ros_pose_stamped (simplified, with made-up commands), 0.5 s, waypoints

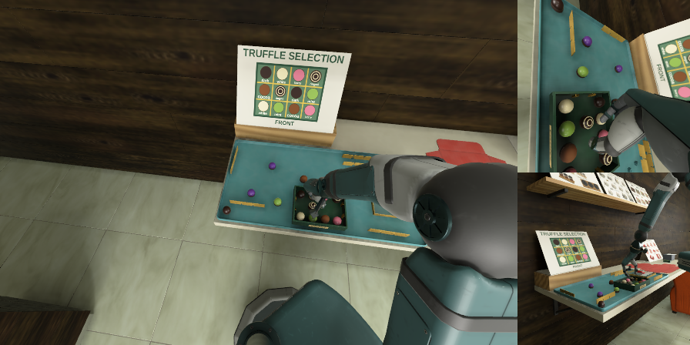R 336 374 85, 21 -31 -93, 11 95 -30, 19, tips 15 23 124, 15 71 126, 6 43 74. Base. Head 55 58. Camera -21 229 797, 30 43 -85, 82 -57 0
pose: {position: {x: 0.3359, y: 0.3744, z: 0.0849}, orientation: {x: 0.038, y: 0.981, z: -0.155, w: 0.111}}
gripper: {position: 0.0193}
thumb: {thumb_x: 0.0147, thumb_y: 0.0226, thumb_z: 0.1242}
index: {index_x: 0.0149, index_y: 0.0706, index_z: 0.1257}
middle: {middle_x: 0.0063, middle_y: 0.0433, middle_z: 0.0739}
base: {forward: 0.0000, left: 0.0000, turn_left: 0.000}
head: {pan: 0.959, tilt: 1.014}

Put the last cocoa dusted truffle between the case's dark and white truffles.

pose: {position: {x: 0.3453, y: 0.3266, z: 0.0830}, orientation: {x: 0.256, y: 0.939, z: -0.225, w: -0.040}}
gripper: {position: 0.0191}
thumb: {thumb_x: 0.0148, thumb_y: 0.0225, thumb_z: 0.1242}
index: {index_x: 0.0148, index_y: 0.0701, index_z: 0.1257}
middle: {middle_x: 0.0067, middle_y: 0.0434, middle_z: 0.0738}
head: {pan: 0.957, tilt: 1.014}
